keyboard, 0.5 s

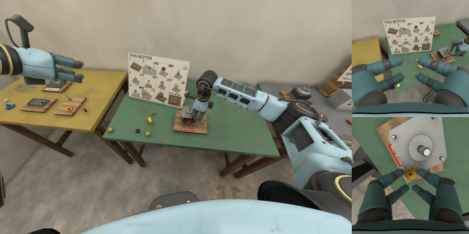R 124 502 391, 0 100 0, 49 0 87, 25, tips 19 -20 130, 19 22 131, -19 11 127, -19 -11 128. L -302 204 349, 35 57 74, 90 0 -43, 24, tips 19 20 109, 19 -20 109, -19 -20 109, -19 20 109. Base. Camera 1442, 0 79 61, 100 0 0

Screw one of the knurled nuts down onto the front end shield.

R> w9 q28 middle 0 4 1 ring 0 -5 1
